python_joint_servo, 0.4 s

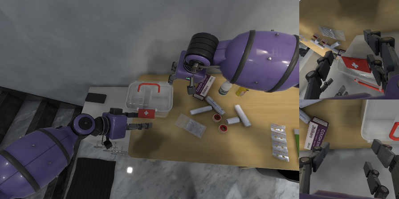R joints 128 34 -84 75 -97 75 -96, 708 128 215, 34 8 -94, 19 97 15, 83. L joints 83 112 -77 114 149 -34 -31, 529 302 143, 32 -62 -72, 37 78 -51, 71. Torso joints 361. Camera 337 186 723, 46 14 -88, 8 -99 -11
right.servo_j([2.236, 0.588, -1.458, 1.312, -1.692, 1.316, -1.679])
right.gripper.move(0.083)
left.servo_j([1.442, 1.952, -1.352, 1.985, 2.606, -0.592, -0.541])
left.gripper.move(0.071)
torso.move(0.361)

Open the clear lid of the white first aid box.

right.servo_j([2.164, 0.590, -1.462, 1.055, -1.609, 1.367, -1.826])
right.gripper.move(0.087)
left.servo_j([1.470, 2.004, -1.271, 2.024, 2.580, -0.578, -0.294])
